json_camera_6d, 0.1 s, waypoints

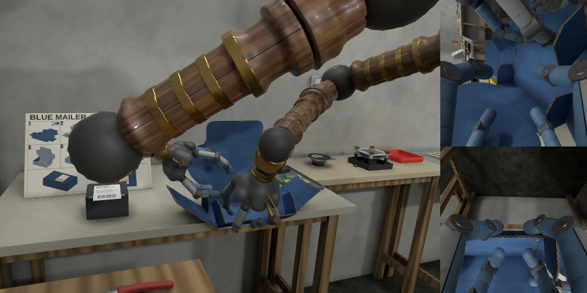R 65 200 911, -22 72 66, -86 -46 22, 50, tips 0 -35 179, 34 0 179, 0 35 179, -35 0 179. L -10 100 987, 83 44 33, -10 71 -70, 91, tips 0 55 179, 55 0 179, 0 -55 179, -54 1 179. Base. Camera 457, 5 -97 -24
{"right": {"position": [0.065, 0.200, 0.911], "rotation": [-0.457, 0.520, -0.721, -0.862, -0.458, 0.216], "gripper": 0.050, "thumb": [0.000, -0.035, 0.179], "index": [0.034, 0.000, 0.179], "middle": [0.000, 0.035, 0.179], "ring": [-0.035, 0.000, 0.179]}, "left": {"position": [-0.010, 0.100, 0.987], "rotation": [0.542, -0.548, -0.637, -0.104, 0.709, -0.698], "gripper": 0.091, "thumb": [0.000, 0.055, 0.179], "index": [0.055, 0.000, 0.179], "middle": [0.000, -0.055, 0.179], "ring": [-0.054, 0.001, 0.179]}, "base": [0.000, 0.000, 0.000]}

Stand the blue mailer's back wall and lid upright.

{"right": {"position": [0.065, 0.201, 0.910], "rotation": [-0.456, 0.521, -0.722, -0.863, -0.456, 0.216], "gripper": 0.051, "thumb": [0.000, -0.035, 0.179], "index": [0.034, 0.000, 0.179], "middle": [0.000, 0.034, 0.179], "ring": [-0.035, 0.000, 0.178]}, "left": {"position": [-0.008, 0.109, 0.985], "rotation": [0.557, -0.472, -0.683, -0.115, 0.770, -0.627], "gripper": 0.092, "thumb": [0.000, 0.056, 0.179], "index": [0.055, 0.000, 0.179], "middle": [0.000, -0.055, 0.179], "ring": [-0.068, 0.007, 0.180]}, "base": [0.000, 0.000, 0.000]}
